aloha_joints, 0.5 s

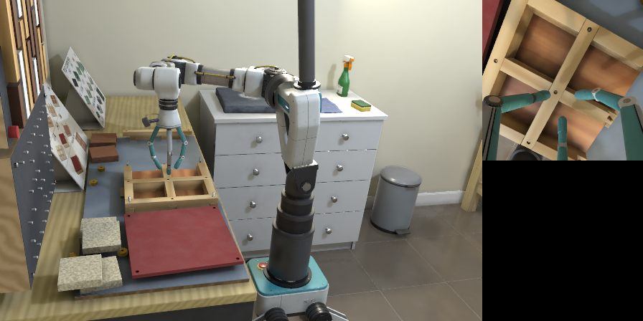R joints 99 25 -80 100 -87 97 -12, 486 22 91, 0 6 -100, -4 -100 -6, 46, tips 0 -29 199, 25 15 199, -26 14 199. Torso joints 239. Base. Camera 632 1401 784, -25 -87 -43, -97 24 7
[1.735, 0.444, -1.397, 1.750, -1.512, 1.694, -0.218, 0.26, 0.000, -0.029, 0.199, 0.025, 0.015, 0.199, -0.026, 0.014, 0.199, 0.239, 0.000, 0.000, 0.000]

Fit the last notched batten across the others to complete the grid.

[1.744, 0.767, -1.353, 1.876, -1.467, 1.754, -0.407, 0.26, 0.000, -0.030, 0.199, 0.026, 0.015, 0.199, -0.026, 0.015, 0.199, 0.239, 0.000, 0.000, 0.000]
